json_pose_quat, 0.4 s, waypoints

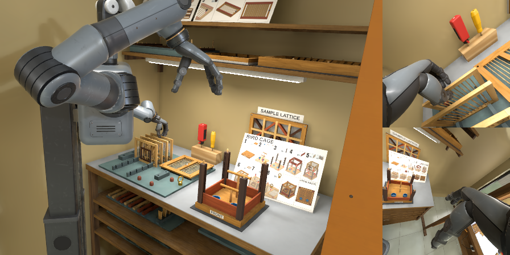R 301 -241 1441, 0 0 -100, 100 0 0, 96, tips 17 -13 122, 29 106 123, 6 107 125, -18 107 121. L 330 691 987, 4 4 -100, -77 -64 -6, 17, tips 16 -30 123, 25 -63 124, 6 -63 124, -13 -40 66. Camera 94 -1092 1588, 22 93 -29, 98 -21 6
{"right": {"position": [0.301, -0.241, 1.441], "rotation": [0.000, -0.707, -0.707, 0.000], "gripper": 0.096, "thumb": [0.017, -0.013, 0.122], "index": [0.029, 0.106, 0.123], "middle": [0.006, 0.107, 0.125], "ring": [-0.018, 0.107, 0.121]}, "left": {"position": [0.330, 0.691, 0.987], "rotation": [0.027, -0.906, 0.422, -0.008], "gripper": 0.017, "thumb": [0.016, -0.030, 0.123], "index": [0.025, -0.063, 0.124], "middle": [0.006, -0.063, 0.124], "ring": [-0.013, -0.040, 0.066]}}

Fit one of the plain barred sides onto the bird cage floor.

{"right": {"rotation": [0.000, -0.708, -0.707, 0.000], "index": [0.029, 0.106, 0.124]}, "left": {"position": [0.330, 0.692, 0.984], "rotation": [0.028, -0.906, 0.423, -0.009], "thumb": [0.017, -0.030, 0.123], "index": [0.025, -0.064, 0.124], "middle": [0.006, -0.063, 0.125]}}
